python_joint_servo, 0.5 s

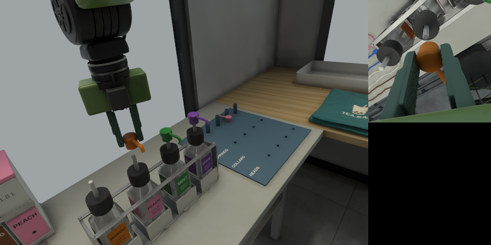R joints -18 29 95 0 56 21, 807 238 263, 0 1 -100, -7 -100 -1, 27. Torso joints 543. Base. Camera 419 273 500, 81 -33 -49, -44 -89 -13
arm.servo_j([-0.306, 0.511, 1.660, 0.007, 0.969, 0.372])
arm.gripper.move(0.027)
torso.move(0.543)
base.move(0.000, 0.000, 0.000)

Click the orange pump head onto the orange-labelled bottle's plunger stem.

arm.servo_j([-0.306, 0.511, 1.660, 0.008, 0.969, 0.372])
arm.gripper.move(0.018)
base.move(0.000, 0.000, 0.081)
